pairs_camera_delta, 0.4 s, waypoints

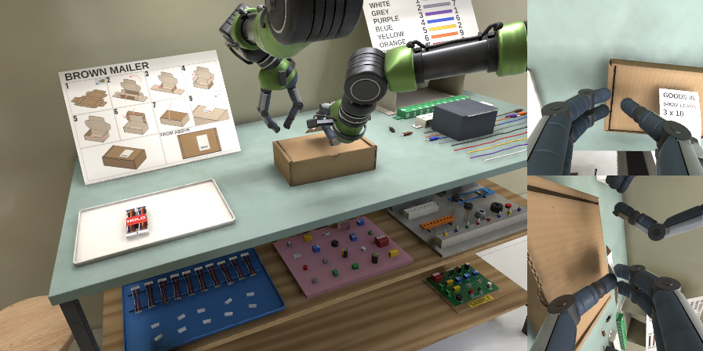R 145 -120 883, -21 -7 98, -18 -98 -11, 0, tips 0 -5 144, 12 6 146, -12 7 145. L 42 -125 912, 8 88 46, 96 -19 19, 12, tips 0 15 145, 12 -14 146, -12 -14 147. Base. Camera 443, -8 -88 -47

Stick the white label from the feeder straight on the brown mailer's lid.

R: position x=+3 y=+21 z=+10 rotation rx=-5.3 ry=+1.0 rz=-0.8 thumb thumb_x=+0 thumb_y=+11 thumb_z=-5 index index_x=+0 index_y=-12 index_z=-6 middle middle_x=+0 middle_y=-11 middle_z=-5 | L: position x=+49 y=+0 z=+13 grip=-1 thumb thumb_x=+0 thumb_y=+0 thumb_z=+0 index index_x=+0 index_y=+0 index_z=+0 middle middle_x=+0 middle_y=+0 middle_z=+0 | base forward=+0 left=+0 turn_left=+0.0
